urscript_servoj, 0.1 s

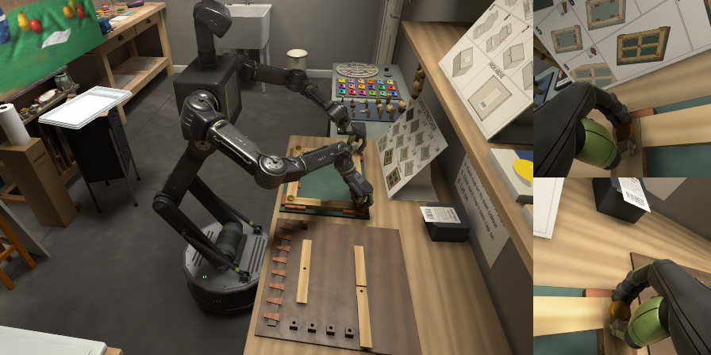R joints 66 28 -81 77 33 -77 85, 615 -179 49, 0 0 -100, 88 -48 0, 19, tips 13 31 124, 24 64 125, 7 65 125, -10 41 57, -22 42 51. L joints 68 30 -84 81 35 -74 82, 605 176 50, -1 1 -100, -92 -39 0, 19, tips 16 -33 123, 24 -65 125, 6 -68 125, -10 -41 57, -22 -41 52. Torso joints 443. Base. Camera 470 -1186 926, -16 77 -61, 98 18 -3
servoj([1.1593, 0.4801, -1.4186, 1.3392, 0.5719, -1.3401, 1.4765]) # right
rq_move(206) # right
set_thumb([0.013, 0.031, 0.124]) # right
set_index([0.024, 0.064, 0.125]) # right
set_middle([0.007, 0.065, 0.125]) # right
set_ring([-0.010, 0.041, 0.057]) # right
set_little([-0.022, 0.042, 0.051]) # right
servoj([1.1793, 0.5212, -1.4600, 1.4072, 0.6036, -1.2980, 1.4266]) # left
rq_move(205) # left
set_thumb([0.016, -0.033, 0.123]) # left
set_index([0.024, -0.065, 0.125]) # left
set_middle([0.006, -0.068, 0.125]) # left
set_ring([-0.010, -0.041, 0.057]) # left
set_little([-0.022, -0.041, 0.052]) # left
set_torso([0.443])
set_base([0.000, 0.000, 0.0000])

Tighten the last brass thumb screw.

servoj([1.1569, 0.4474, -1.4074, 1.3064, 0.5608, -1.3998, 1.5421]) # right
rq_move(244) # right
set_thumb([0.017, 0.050, 0.117]) # right
set_index([0.023, 0.055, 0.122]) # right
set_middle([0.006, 0.056, 0.121]) # right
set_ring([-0.010, 0.043, 0.056]) # right
set_little([-0.021, 0.041, 0.052]) # right
servoj([1.1800, 0.5461, -1.4626, 1.4221, 0.6188, -1.2376, 1.3491]) # left
rq_move(245) # left
set_thumb([0.015, -0.048, 0.118]) # left
set_index([0.022, -0.057, 0.123]) # left
set_middle([0.006, -0.059, 0.122]) # left
set_ring([-0.011, -0.041, 0.057]) # left
set_little([-0.021, -0.042, 0.051]) # left
set_base([0.000, 0.000, 0.0004])
